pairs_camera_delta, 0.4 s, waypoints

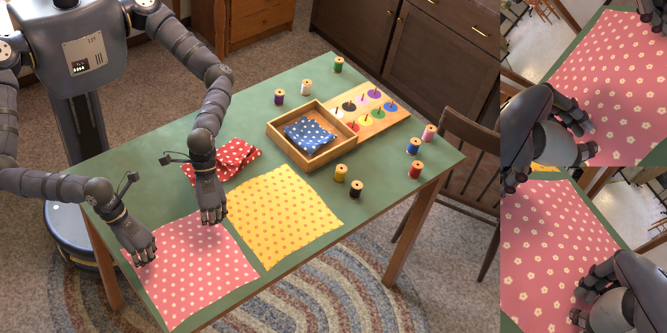R -282 228 1482, -4 66 75, 83 45 -34, 12, tips 15 33 124, 21 60 126, 4 60 126, -13 61 121, -28 63 110. L -125 141 1559, -5 66 75, -27 -73 62, 12, tips 15 -33 125, 21 -60 125, 4 -60 125, -13 -61 121, -28 -63 109. Base. Camera 1310, 4 -66 -75

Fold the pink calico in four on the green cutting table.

R: position x=-2 y=+10 z=+14 grip=+1 thumb thumb_x=+0 thumb_y=+0 thumb_z=+0 index index_x=+0 index_y=+0 index_z=+0 middle middle_x=+0 middle_y=+0 middle_z=+0 ring ring_x=+0 ring_y=+0 ring_z=+0 little little_x=+0 little_y=+0 little_z=+0 | L: position x=-5 y=+16 z=+16 rotation rx=-0.2 ry=+0.0 rz=-0.1 grip=-1 thumb thumb_x=+0 thumb_y=+0 thumb_z=-1 index index_x=+0 index_y=+0 index_z=+0 middle middle_x=+0 middle_y=-1 middle_z=+1 ring ring_x=+0 ring_y=+0 ring_z=+0 | base forward=+0 left=+0 turn_left=+0.0
